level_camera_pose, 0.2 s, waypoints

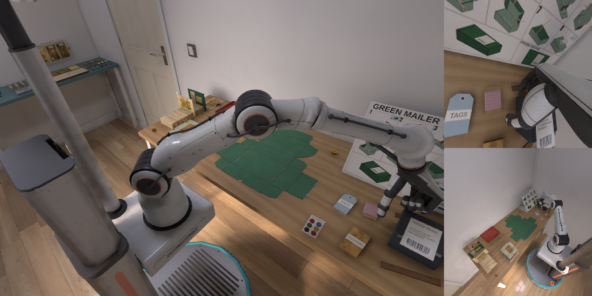R 497 703 508, -28 94 -21, 93 32 19, 53, tips 22 15 176, 21 117 178, 9 62 105, -14 57 94, -31 55 85. Base. Camera 749, -6 60 80, 99 10 0
R624676377472594479593532519053t500500500i500500500m500500500r500500500l500500500 B500500500

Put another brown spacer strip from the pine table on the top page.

R624675378471591470593535514053
